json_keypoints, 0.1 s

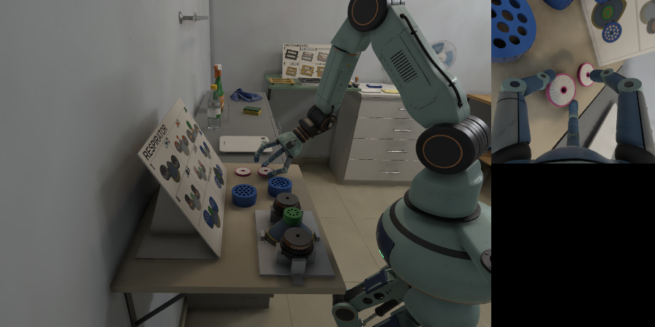R 433 -168 38, 68 31 -67, 66 -65 37, 62, tips 0 -39 147, 33 19 146, -35 21 147. Base. Camera 322 717 499, 18 -87 -46, -98 -21 3
{"arm": {"points": [351.6, -204.6, 118.4, 405.3, -141.0, 22.8, 459.9, -194.2, 53.3], "thumb": [0.0, -38.8, 146.6], "index": [32.7, 18.5, 145.9], "middle": [-35.0, 20.9, 146.8]}, "base": [0.0, 0.0, 0.000]}

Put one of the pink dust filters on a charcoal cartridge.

{"arm": {"points": [351.1, -199.9, 145.4, 402.0, -134.0, 50.4, 457.6, -182.0, 79.7], "thumb": [0.0, -36.3, 146.2], "index": [33.2, 19.0, 146.9], "middle": [-33.0, 18.9, 146.8]}}
